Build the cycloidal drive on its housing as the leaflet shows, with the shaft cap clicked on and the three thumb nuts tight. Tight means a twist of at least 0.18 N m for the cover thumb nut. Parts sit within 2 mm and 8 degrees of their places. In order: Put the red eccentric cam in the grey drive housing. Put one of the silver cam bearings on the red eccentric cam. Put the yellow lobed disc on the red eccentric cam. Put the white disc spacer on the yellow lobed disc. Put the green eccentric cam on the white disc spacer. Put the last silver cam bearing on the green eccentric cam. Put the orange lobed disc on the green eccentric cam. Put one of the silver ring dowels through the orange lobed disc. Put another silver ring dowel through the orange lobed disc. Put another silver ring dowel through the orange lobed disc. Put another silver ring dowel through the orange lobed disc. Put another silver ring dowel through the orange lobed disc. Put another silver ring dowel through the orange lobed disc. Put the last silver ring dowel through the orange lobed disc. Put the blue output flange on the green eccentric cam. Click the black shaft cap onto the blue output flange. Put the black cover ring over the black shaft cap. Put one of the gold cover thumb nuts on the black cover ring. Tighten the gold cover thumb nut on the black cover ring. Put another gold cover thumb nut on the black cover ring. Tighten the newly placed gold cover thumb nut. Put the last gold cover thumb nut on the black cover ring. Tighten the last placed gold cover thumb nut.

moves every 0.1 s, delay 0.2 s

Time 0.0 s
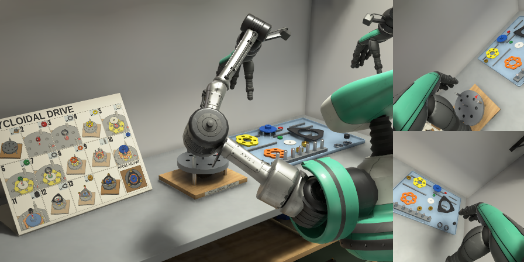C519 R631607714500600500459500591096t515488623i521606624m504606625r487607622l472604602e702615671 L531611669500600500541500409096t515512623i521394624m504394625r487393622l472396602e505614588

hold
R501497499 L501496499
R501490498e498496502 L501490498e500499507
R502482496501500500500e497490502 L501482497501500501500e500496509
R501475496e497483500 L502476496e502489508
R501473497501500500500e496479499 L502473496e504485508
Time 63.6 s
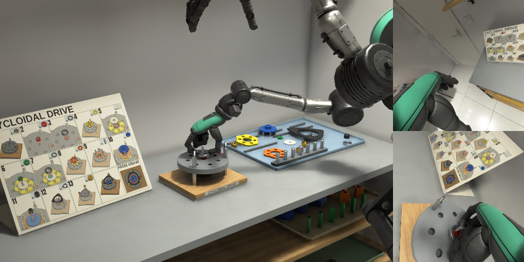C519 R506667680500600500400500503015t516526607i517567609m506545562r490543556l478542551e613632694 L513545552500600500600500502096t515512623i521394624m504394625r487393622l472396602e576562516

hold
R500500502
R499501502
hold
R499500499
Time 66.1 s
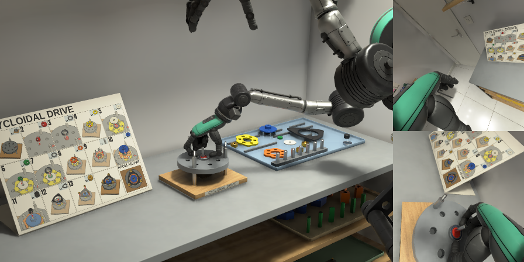C519 R506669680500600500400500503024t516520607i516572608m506544564r490542558l478541552e613632693 L513545552500600500600500502096t515512623i521394624m504394625r487393622l472396602e576562516

Rm500500505r500500504l500500503
Rl500500502
Rm500501502r500500502
Rr500500502
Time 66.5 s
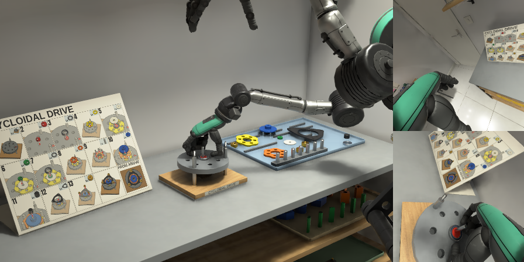C519 R506669680500600500400500503025t516519606i516575607m506543573r490540564l478540557e613632693 L513545552500600500600500502096t515512623i521394624m504394625r487393622l472396602e576562516

Rl501500501
R501495500t499494504i499506504
R501487500t499489511i499511512
R502477502500502500500t499485516i499516517l500499501
R504468504500504500500t499477514i500514513
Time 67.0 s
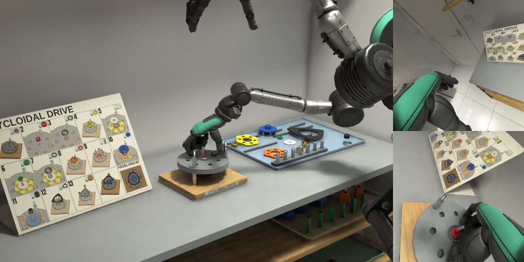C519 R506667680500600500400500503031t516516610i515581613m506544574r490540566l479540559e613632694 L513545552500600500600500502096t515512623i521394624m504394625r487393622l472396602e576562516

R509459508500507500500t499478507i500511507
R513453513501511500500t502487502
R517451517501514501500t501493499i500506500
R521451520501515501500
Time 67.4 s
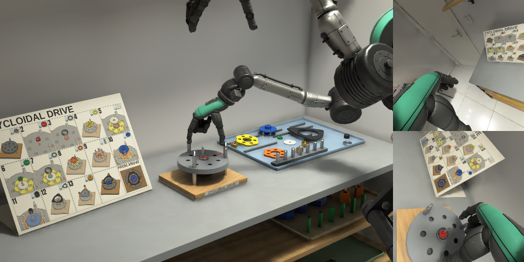C519 R509650683499600501401499513060t515496625i515598626m506544574r490540566l478539559e612630697 L513545552500600500600500502096t515512623i521394624m504394625r487393622l472396602e576562516

R523452522501515500500t499500500
R523453524501515500500
R522453524501515501500
R522453524501515501500
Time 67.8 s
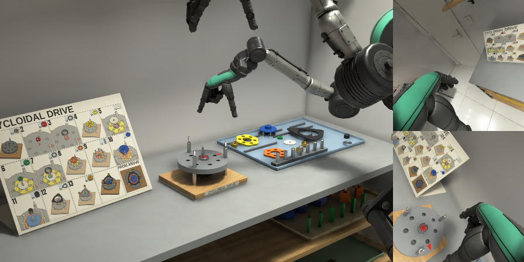C519 R518630692498600503406497535065t515492624i515600626m506544574r490540566l478539559e613626701 L513545552500600500600500502096t515512623i521394624m504394625r487393622l472396602e576562516

R523453523500515500500
R523453524500515500500
R524456526501514501500
R525460530501515501500e504472526
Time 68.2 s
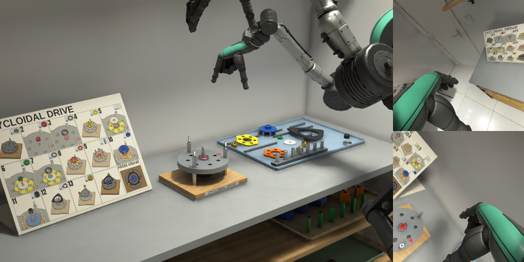C519 R528610702497600504416495554065t515492624i515600626m506544574r490540566l478539559e609621705 L513545552500600500600500502096t515512623i521394624m504394625r487393622l472396602e576562516

R525476535501515501500e524466538
R523499541500515501500e541473535
R518522539500514501500e542492519
R512537533500514501500e533510503
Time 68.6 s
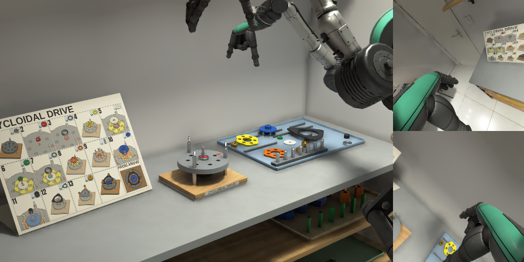C519 R538601717496600506430493571065t515492624i515600626m506544574r490540566l478539559e618610718 L513545552500600500600500502096t515512623i521394624m504394625r487393622l472396602e576562516

R507546529501515502500e526521494
R504549527501515502500e522522490
R505550527501515502500
R506549527500515502500
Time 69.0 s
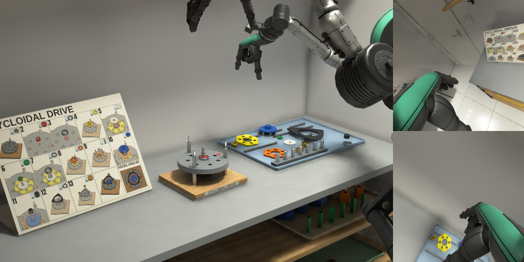C519 R542619730495600507447491584065t515492624i515600626m506544574r490540566l478539559e631616717 L513545552500600500600500502096t515512623i521394624m504394625r487393622l472396602e576562516

R506550527500515502500
R505550527501514502500
R505551527501514502500
R505550526500515502500
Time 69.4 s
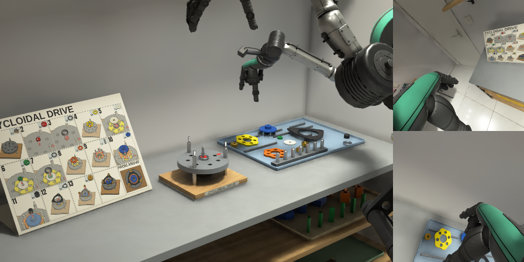C519 R545640742493599508467490594065t515492624i515600626m506544574r490540566l478539559e637623712 L513544553500600500600500502096t515512623i521394624m504394625r487393622l472396602e576562516

R505550526500515502500
R505550525501515502500
R504547522501514502500
R503542518500512503500
